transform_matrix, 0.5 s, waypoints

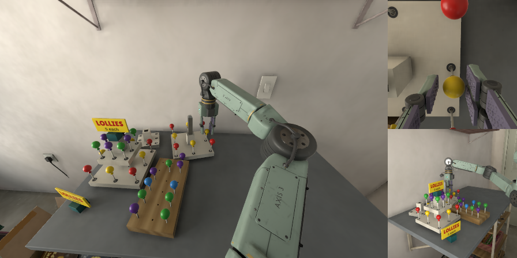R 777 193 105, 0 0 -100, 57 -82 0, 34. Base. Camera 238 35 472, 77 33 -54, 39 -92 0
matrix: 0.822 0.570 -0.002 0.777 0.570 -0.822 -0.001 0.193 -0.002 0.000 -1.000 0.105; gripper: 0.034
base: 0.000 0.000 0.000

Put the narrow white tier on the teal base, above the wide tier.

matrix: 0.821 0.570 0.002 0.777 0.570 -0.821 0.002 0.194 0.003 -0.001 -1.000 0.133
base: -0.001 0.000 0.000
